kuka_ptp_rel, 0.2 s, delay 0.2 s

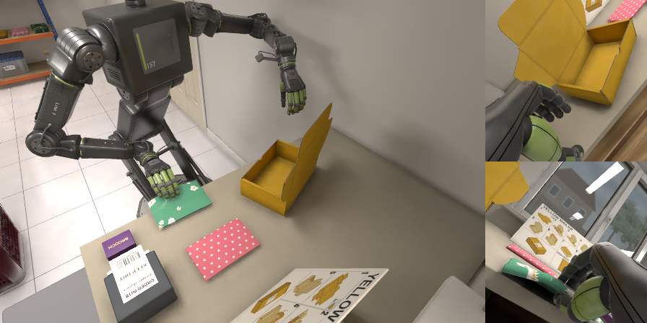R joints -20 38 -41 116 -84 -67 105, 365 -239 828, 77 -23 -60, 57 -16 80, 11, tips 16 34 124, 21 60 125, 4 60 125, -12 58 121, -28 57 110. L joints 54 69 -58 114 74 -50 7, 475 250 955, 7 -6 -100, -81 58 -10, 49, tips 15 -15 124, 21 -79 126, 4 -79 126, -13 -80 122, -28 -82 110. Torso joints 439. Base. Camera 872 -531 1460, -46 58 -67, 79 62 0

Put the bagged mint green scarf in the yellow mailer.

R: PTP_REL {A1 5.58, A2 1.91, A3 3.03, A4 5.95, A5 15.61, A6 -1.76, A7 -11.77}
R: GRIP(0.6)
L: PTP_REL {A1 -0.11, A2 -0.01, A3 -0.06, A4 -0.03, A5 -0.10, A6 0.14, A7 0.00}
L: GRIP(49.4)
SET_torso({t1 1.0})
